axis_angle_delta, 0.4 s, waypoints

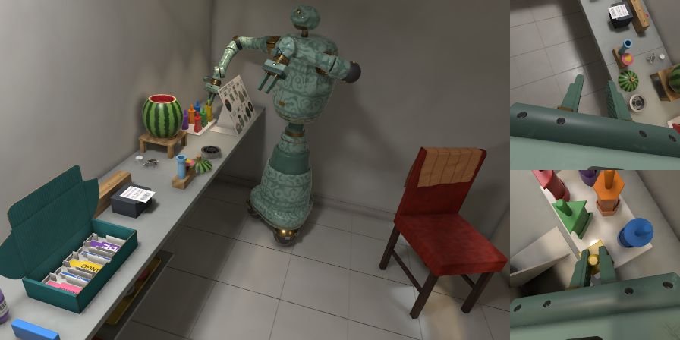R 429 -383 130, 43 15 -89, 33 -94 0, 13. L 574 355 463, 61 8 -78, 14 -99 0, 34. Base. Camera 1457 1481 888, -54 -68 -50, -82 57 10

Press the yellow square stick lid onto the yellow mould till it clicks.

right position: -0.2 -0.2 0.0; rotation: -0.47 0.88 -0.05 0.3; gripper: 0.0
left position: 0.0 0.0 0.0
